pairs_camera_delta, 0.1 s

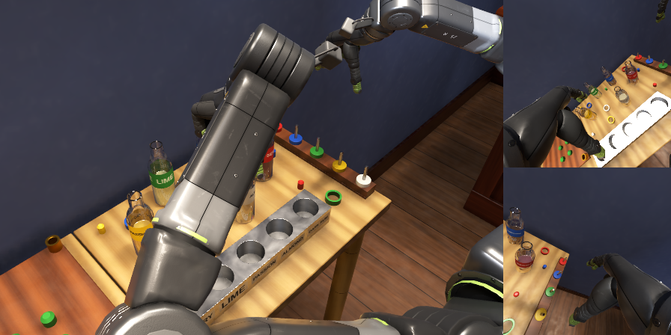R 189 -200 983, 0 73 69, -56 -57 60, 96, tips 15 -12 123, 23 106 124, 6 106 125, -10 40 66, -21 39 60. L -25 -29 681, 0 73 69, 56 57 -60, 96, tips 15 12 123, 23 -106 124, 6 -106 125, -10 -40 66, -21 -39 59. Base. Camera 775, 0 -73 -69

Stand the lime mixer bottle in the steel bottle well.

R: position x=+1 y=+0 z=+0 rotation rx=+0.0 ry=-0.1 rz=+0.1 thumb thumb_x=+0 thumb_y=+0 thumb_z=+0 index index_x=-1 index_y=+0 index_z=+0 middle middle_x=+0 middle_y=+0 middle_z=+0 ring ring_x=+0 ring_y=+0 ring_z=+0 little little_x=+0 little_y=+0 little_z=+0 | L: position x=-6 y=-3 z=+9 rotation rx=+0.0 ry=+0.4 rz=+0.3 thumb thumb_x=+0 thumb_y=-4 thumb_z=+1 index index_x=+0 index_y=+7 index_z=+1 middle middle_x=+0 middle_y=+4 middle_z=+0 ring ring_x=+0 ring_y=+0 ring_z=+0 little little_x=+1 little_y=+0 little_z=+1 | base forward=+0 left=+0 turn_left=+0.0
